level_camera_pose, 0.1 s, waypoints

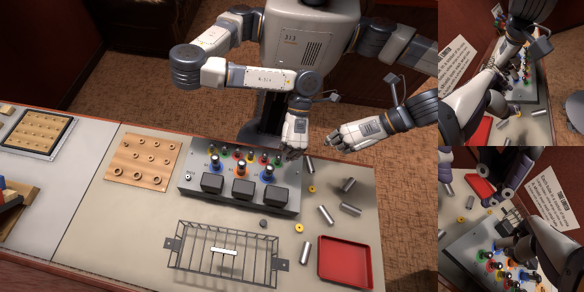R 193 660 328, -20 98 -7, 3 -7 -100, 11, tips 15 29 124, 15 66 125, 7 45 62, -10 43 56, -22 42 51. L 326 610 338, -12 98 16, 97 8 23, 24, tips 15 -20 125, 15 -74 126, 6 -44 74, -10 -40 66, -21 -39 60. Base. Camera 854, -4 88 47, 100 4 0
R548665332480598493503493400011t500500500i500500500m500500500r500500500l500500500 L581652334488598516597508523024t500500500i500500500m500500500r500500500l500500500 B500500500

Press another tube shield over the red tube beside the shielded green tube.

R546671337475597498504499400000t501511496i501490497m500500501l501500501 L582689336483599500598517509025t500501500
